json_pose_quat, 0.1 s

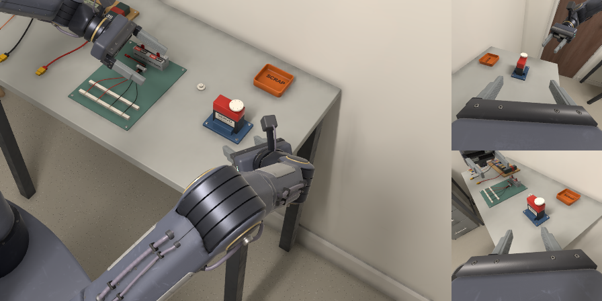R 575 -14 116, 20 80 -57, 96 -27 -3, 60. L 547 272 144, 41 -83 -39, -88 -47 7, 99. Camera 24 -586 1174, 39 45 -80, 77 -63 3
{"right": {"position": [0.575, -0.014, 0.116], "rotation": [0.291, -0.709, -0.531, -0.362], "gripper": 0.060}, "left": {"position": [0.547, 0.272, 0.144], "rotation": [0.310, 0.725, -0.410, 0.459], "gripper": 0.099}}

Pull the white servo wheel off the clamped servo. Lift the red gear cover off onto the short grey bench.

{"right": {"position": [0.610, 0.027, 0.118], "rotation": [0.265, -0.733, -0.501, -0.377], "gripper": 0.056}, "left": {"position": [0.581, 0.237, 0.130], "rotation": [0.301, 0.725, -0.450, 0.425], "gripper": 0.059}}
